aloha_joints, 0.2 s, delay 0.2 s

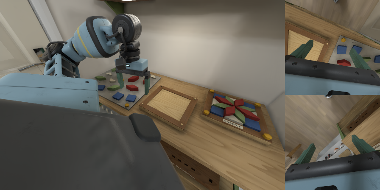R joints 158 35 -86 108 -56 102 -102, 411 -132 1062, 0 0 -100, 0 100 0, 110. L joints 105 105 -40 137 -61 105 -98, 272 410 967, 2 -4 -100, -67 74 -4, 110. Torso joints 292. Base. Head 68 39. Camera 180 80 1204, 29 72 -63, 93 -37 0
[1.840, 1.831, -0.693, 2.395, -1.064, 1.834, -1.718, 1.00, 2.754, 0.605, -1.505, 1.881, -0.980, 1.783, -1.784, 1.00, 0.292, 0.000, 0.000, 0.000, 1.190, 0.678]

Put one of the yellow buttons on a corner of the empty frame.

[1.790, 1.886, -0.649, 2.416, -1.066, 1.830, -1.714, 1.00, 2.755, 0.604, -1.505, 1.879, -0.979, 1.785, -1.784, 1.00, 0.291, 0.000, 0.000, 0.000, 1.188, 0.677]
